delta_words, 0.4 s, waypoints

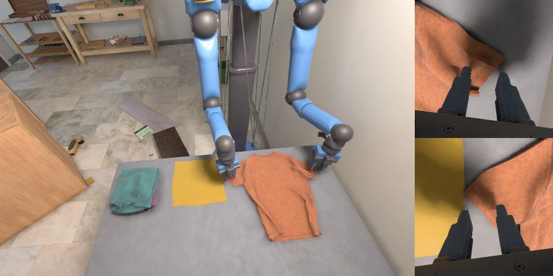R 54 798 484, 10 100 -3, 95 -8 30, 34. L 470 798 519, -10 99 -3, 98 9 -19, 34. Base. Camera 1643, -5 73 68, 100 6 0

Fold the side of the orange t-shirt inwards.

R right 4 down 32 near 2 L right 1 down 29 near 3 ccw 1 B500500500
